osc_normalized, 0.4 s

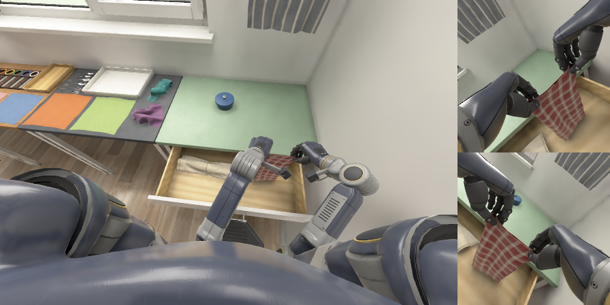R 416 -224 962, 21 19 -96, 93 27 26, 0, tips 17 44 122, 22 56 125, 4 53 124, -12 50 122, -28 52 109. L 416 -104 963, 21 -19 -96, -93 28 -25, 0, tips 15 -42 123, 21 -56 125, 4 -56 125, -12 -50 122, -27 -52 110. Base. Head 7 60. Camera 98 7 1506, 49 6 -87, 12 -99 0

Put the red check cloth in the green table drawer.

[-0.137, -0.001, -0.074, -0.002, 0.044, -0.002, 1.00, 0.000, 0.000, 0.000, 0.000, 0.000, 0.000, 0.000, 0.000, 0.000, 0.000, 0.000, 0.000, 0.000, 0.000, 0.000, -0.137, -0.004, -0.079, 0.001, 0.046, 0.003, 1.00, 0.000, 0.000, 0.000, 0.000, 0.000, 0.000, 0.000, 0.000, 0.000, 0.000, 0.000, 0.000, 0.000, 0.000, 0.000, 0.000, 0.000, 0.000, 0.000, 0.000]
